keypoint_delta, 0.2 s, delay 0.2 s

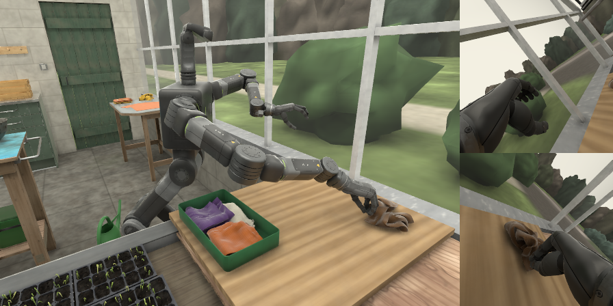R 464 557 839, 30 95 -4, 94 -30 -16, 0, tips 14 40 125, 22 49 125, 5 50 125, -12 51 122, -28 53 110. L 324 347 1282, 69 71 -16, -69 71 16, 60, tips 15 -9 124, 21 -84 126, 4 -84 125, -13 -85 122, -27 -87 109. Base. Camera 1379, -1 36 93, 100 4 0

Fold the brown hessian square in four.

R504500498494500502495501502t501500499i501506501m499503500r500503500l500503500 L500500500503497499497503501t500500500i500500500m500500500r500501500l500500500
